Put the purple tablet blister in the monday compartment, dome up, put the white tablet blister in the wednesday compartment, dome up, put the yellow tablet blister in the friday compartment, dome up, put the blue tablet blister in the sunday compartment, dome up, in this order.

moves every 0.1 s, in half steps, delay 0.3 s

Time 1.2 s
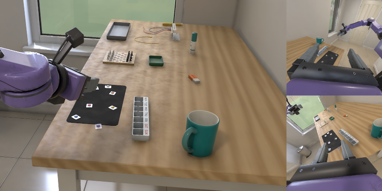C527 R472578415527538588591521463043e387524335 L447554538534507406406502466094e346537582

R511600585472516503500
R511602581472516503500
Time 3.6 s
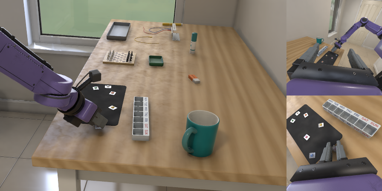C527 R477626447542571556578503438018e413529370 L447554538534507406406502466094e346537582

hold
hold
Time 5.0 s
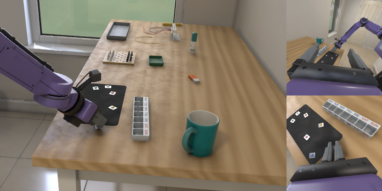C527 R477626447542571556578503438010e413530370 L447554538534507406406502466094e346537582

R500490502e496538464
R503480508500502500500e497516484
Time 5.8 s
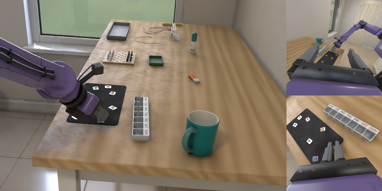C527 R479621451543572555577503436010e413536365 L447553537534507406406502466094e346537582

R568498596498510498500
R573502591498510498500
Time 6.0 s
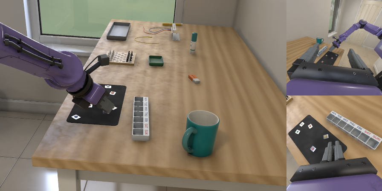C527 R482619459544572553575502434010e415536371 L447554538534507406406502466094e346537582

R577510576498510498500
R575512558500510498500
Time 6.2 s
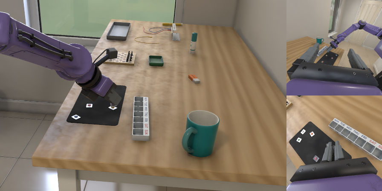C527 R487618467546573551573502432010e417538380 L447554538534507406406502466094e346537582

R561512534500508498500
R543510515500506498500
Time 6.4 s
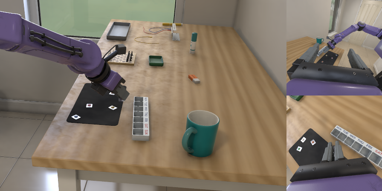C527 R492617474547573550572501431010e419543389 L447554538534507406406502466094e346537582

R523506502
R512502498
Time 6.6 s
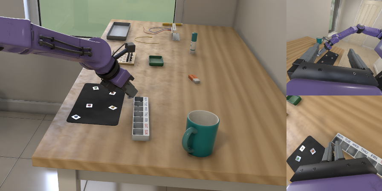C527 R500619482548574548570501428010e419550398 L447554538534507406406502466094e346537582

hold
hold
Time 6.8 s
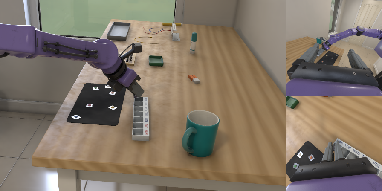C527 R504620484549574547568501427010e418554404 L447554538534507406406502466094e346537582

hold
R500508500
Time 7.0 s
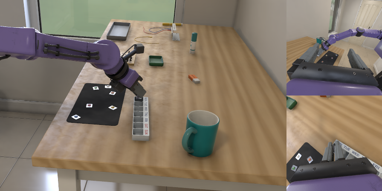C527 R505620484550573546568501427010e417556405 L447554538534507406406502466094e346537582

R500512500
R500514500
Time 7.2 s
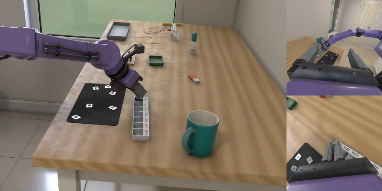C527 R505620484550573546568500426010e417556405 L447554538534507406406502466094e346537582

R500508500
R500504500
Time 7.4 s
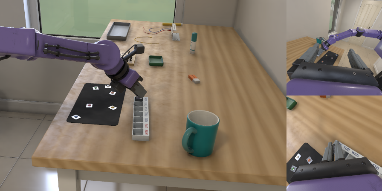C527 R505621484550573546568500426010e417556405 L447554538534507406406502466094e346537582

R500502500500500500504
hold
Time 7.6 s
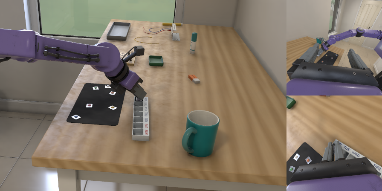C527 R505622484550573546568500426010e417557406 L447554538534507406406502466094e346537582

hold
hold
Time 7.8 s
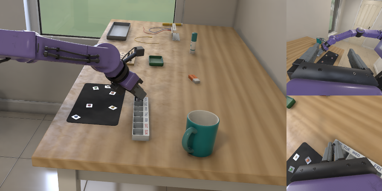C527 R505622484550573546568500426010e417557406 L447554538534507406406502466094e346537582

hold
hold
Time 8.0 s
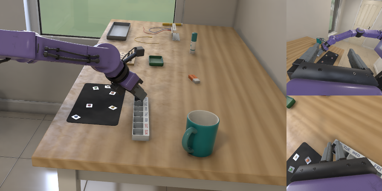C527 R505622484550573546568500427014e417557406 L447554538534507406406502466094e346537582

R497490505
R490480510500500500507
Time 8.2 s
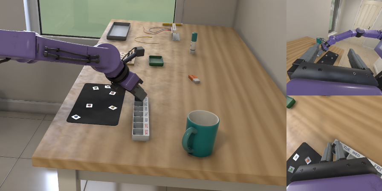C527 R505622484550573546568500427014e417557406 L447554538534507406406502466094e346537582

R472472527
R453470545500498498513
R435476567
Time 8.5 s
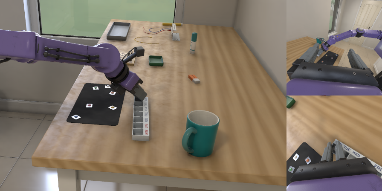C527 R505622484550573546568500426014e417557406 L447554538534507406406502466094e346537582

R424482577502496500506
R417492584502496500500
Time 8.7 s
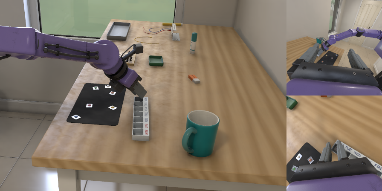C527 R504620486550573546568500426021e417555405 L447554538534507406406502466094e346537582

R419500582502496500507
R424508577
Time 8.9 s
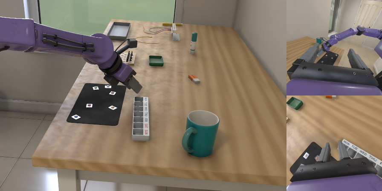C527 R499617491550573547568500427027e417550406 L447554538534507406406502466094e346537582

R435512567e483486550
R452518547500498500500e485492539
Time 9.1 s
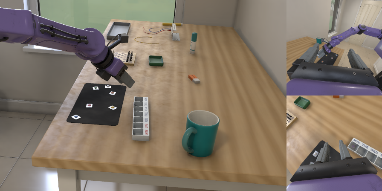C527 R491616498550572548569500428033e416547409 L447554538534507406406502466094e346537582

R469518530
R486514513
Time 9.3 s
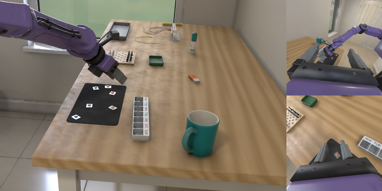C527 R484617505550572548570500428040e415545413 L447554538534507406406502466094e346537582

hold
hold
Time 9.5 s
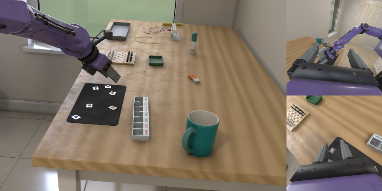C527 R479618510549572549570500429040e413544417 L447554538534507406406502466094e346537582

hold
R500508500500500500490
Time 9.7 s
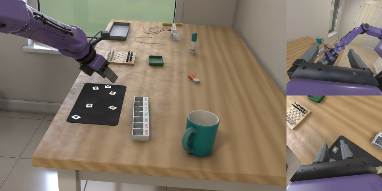C527 R478620511549572549570500429040e413544418 L447554538534507406406502466094e346537582

R500518500500500500481
R500526500
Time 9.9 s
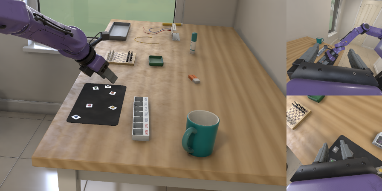C527 R478620511549572549570500429040e413544419 L447554538534507406406502466094e346537582

R500526500500500500497
R500520500
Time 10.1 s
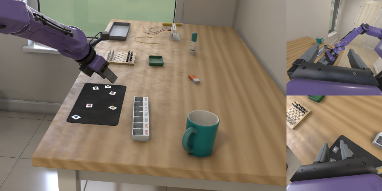C527 R478620511549572549570500429030e413544419 L447554538534507406406502466094e346537582

R500514500
hold
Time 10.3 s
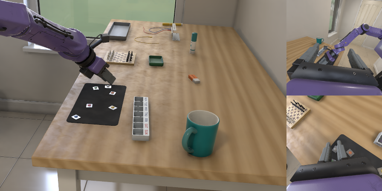C527 R478622511549572549570500429021e412546419 L447554538534507406406502466094e346537582

hold
hold
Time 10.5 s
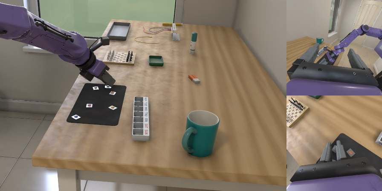C527 R478625511549572549570500429018e412547420 L447554538534507406406502466094e346537582

R500500500502500498490
hold
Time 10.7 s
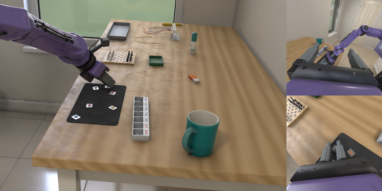C527 R478625511549572549570500429018e412548420 L447554538534507406406502466094e346537582

R500500500500500500500
hold
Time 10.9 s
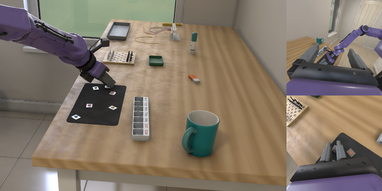C527 R478625511549572549570500429018e412548420 L447554538534507406406502466094e346537582

hold
hold
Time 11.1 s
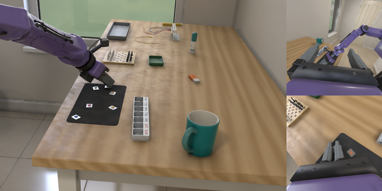C527 R478625511550571549571500429010e412548420 L447554538534507406406502466094e346537582

R501490494
R503480485
